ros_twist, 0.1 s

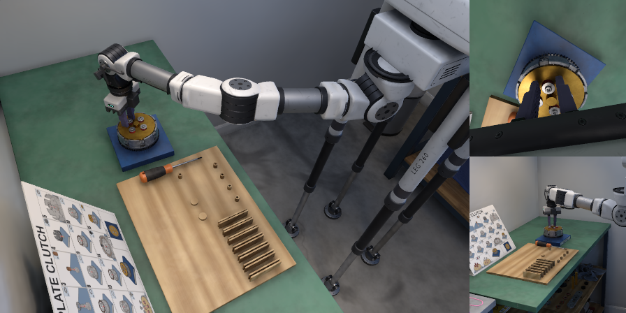R 786 -412 105, 0 0 -100, -77 -63 0, 26. Base. Camera 932 410 933, -35 -52 -78, -87 49 7

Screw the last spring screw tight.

twist: {linear: {x: 0.006, y: 0.011, z: 0.001}, angular: {x: 0.01, y: 0.02, z: 2.10}}
gripper: {position: 0.026}
cmd_vel: {linear: {x: 0.000, y: 0.000}, angular: {z: 0.00}}
